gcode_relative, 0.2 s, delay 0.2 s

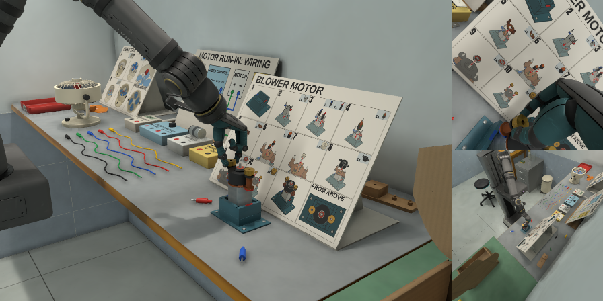R 517 -181 122, 1 -1 -100, 100 -2 1, 8, tips 12 25 105, 14 52 105, 5 38 58. Base. Camera 18 -863 411, 55 78 -30, 81 -58 -1

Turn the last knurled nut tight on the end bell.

G91 G1 X0.0 Y0.0 Z0.0 A0.0 B0.0 C0.0 S14.6
M100 (thumb) -2.6 -2.2 -0.8
M100 (index) -0.6 2.7 0.6
